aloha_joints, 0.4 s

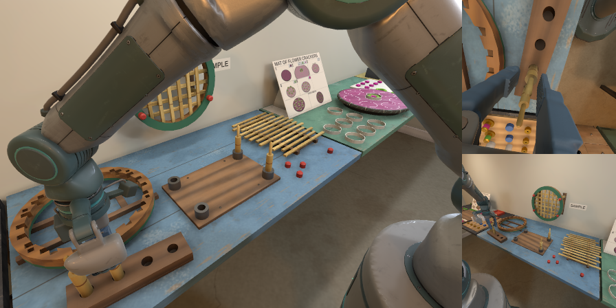R joints -53 44 84 0 52 -38, 410 504 104, 0 -1 -100, -100 -1 0, 35. Torso joints 160. Base. Camera 60 455 516, 71 -45 -54, -53 -85 0
[-0.926, 0.762, 1.468, -0.002, 0.916, -0.658, 0.39, 0.160, 0.000, 0.000, 0.000]

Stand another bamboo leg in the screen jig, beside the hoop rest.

[-0.923, 0.804, 1.476, -0.001, 0.862, -0.661, 0.39, 0.160, 0.000, 0.000, 0.000]
